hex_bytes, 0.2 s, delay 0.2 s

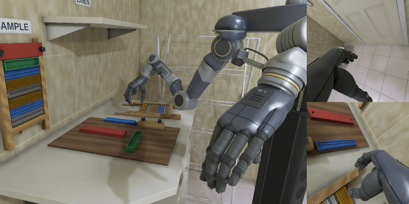R -80 342 1173, 0 100 0, -90 0 -44, 53, tips 14 13 124, 24 81 125, 7 81 125, -10 41 66, -21 39 60. L 141 205 335, 0 100 0, 85 0 52, 96, tips 15 12 123, 21 -106 124, 4 -106 125, -13 -107 122, -28 -104 102. Base. Camera 426, 1 28 96, 100 -4 0

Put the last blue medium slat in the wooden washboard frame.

88490A80980080463172A800800800800800800800800800800800800800800800800800800800800800000800800800800800800800800800800800800800800800800800800
